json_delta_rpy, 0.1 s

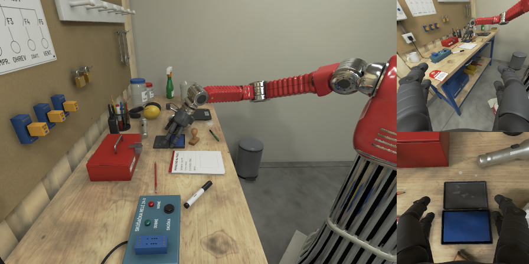R 404 -798 40, 38 -38 -84, -71 -71 0, 123, tips 18 -70 147, 18 69 148, -18 69 148, -18 -69 148. L 557 118 226, -10 -96 -26, -97 15 -19, 126, tips 18 74 147, 18 -74 147, -18 -74 147, -18 74 147. Camera 934 -161 498, -67 -58 -47, -67 75 3

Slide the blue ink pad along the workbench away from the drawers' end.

{"right": {"position": {"x": -2.0, "y": 0.8, "z": -5.0}, "grip": 1.00}}
